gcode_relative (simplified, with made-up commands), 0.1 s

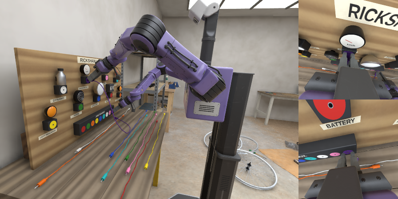R 643 -200 85, 77 -1 -64, -2 -100 -1, 17. L 660 90 351, 77 -1 -64, -2 -100 0, 12. Base. Camera 192 827 435, 17 -96 -22, -98 -19 6

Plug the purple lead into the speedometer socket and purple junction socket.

T1 G91 G1 X-0.7 Y0.2 Z-0.1
T2 G91 G1 X0.0 Y0.0 Z0.0 A0.0 B0.0 C0.0 S0.5
